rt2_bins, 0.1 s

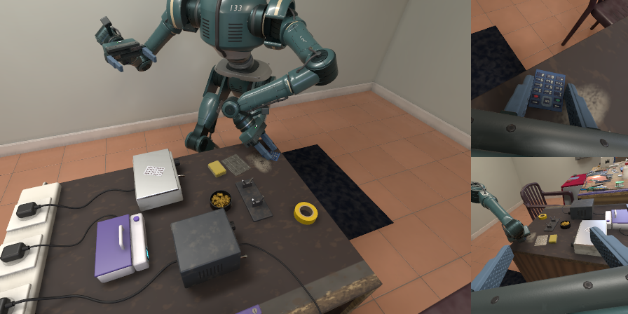R 451 -145 265, 34 92 -17, 94 -35 0, 110. L 398 332 15, 0 74 -68, 100 1 0, 45. Camera 1046 478 574, -68 -30 -67, -42 91 2

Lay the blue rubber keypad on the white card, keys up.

0 128 128 128 128 128 128 0 129 126 137 128 127 126 160
